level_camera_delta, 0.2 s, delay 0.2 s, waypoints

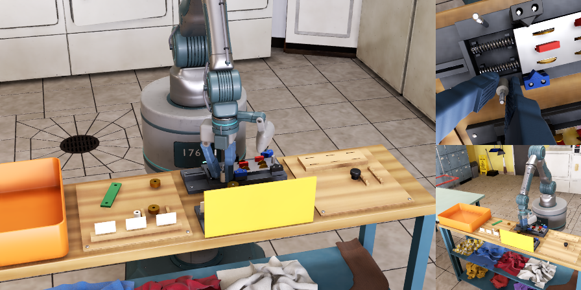R 23 887 1442, 3 100 -1, 96 -3 -27, 15. Base. Camera 1725, 0 48 87, 100 0 0

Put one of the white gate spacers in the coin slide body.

R500500500500500500508 B500501500
